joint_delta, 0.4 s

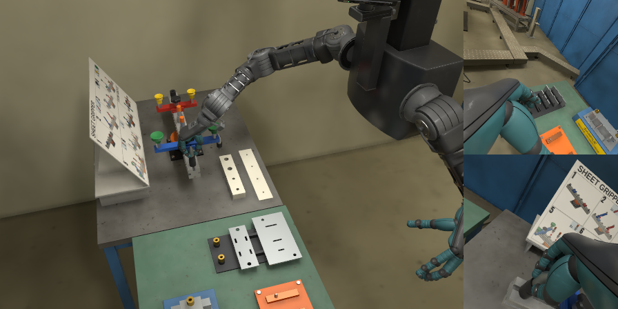R joints 56 43 -63 95 33 -76 62, 636 -231 175, 2 -1 -100, 97 -23 2, 9, tips 15 34 124, 24 57 125, 6 60 124, -11 43 56. L joints -21 37 74 135 66 -97 76, 327 542 403, 64 -45 -62, -40 -89 24, 96, tips 15 12 123, 21 -106 124, 4 -106 125, -13 -107 122. Torso joints 407. Base. Camera 908 959 1202, -26 -71 -65, -93 36 -3

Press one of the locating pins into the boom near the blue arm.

R503499502500502497498491t500501500i500500500m500499500r500499501 L500500499500500501500500 B500500500
